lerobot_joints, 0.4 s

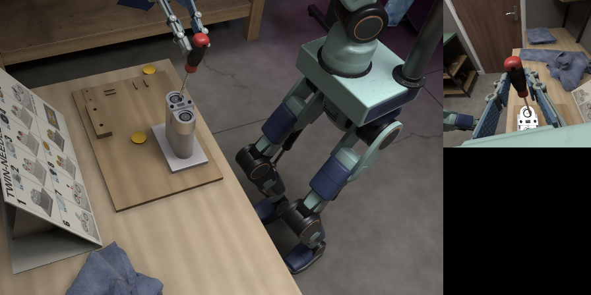R joints 23 30 -17 90 60 107 38, 487 -50 1162, 9 91 -40, 99 -4 15, 31. Torso joints 343. Camera 959 657 1851, -41 -49 -77, -83 55 9
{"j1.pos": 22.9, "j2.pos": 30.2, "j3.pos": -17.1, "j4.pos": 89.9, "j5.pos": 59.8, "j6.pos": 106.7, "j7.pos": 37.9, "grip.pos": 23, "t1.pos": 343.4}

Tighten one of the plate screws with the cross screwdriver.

{"j1.pos": 34.4, "j2.pos": 35.7, "j3.pos": -6.9, "j4.pos": 87.5, "j5.pos": 59.4, "j6.pos": 110.5, "j7.pos": 44.6, "grip.pos": 17, "t1.pos": 343.9}
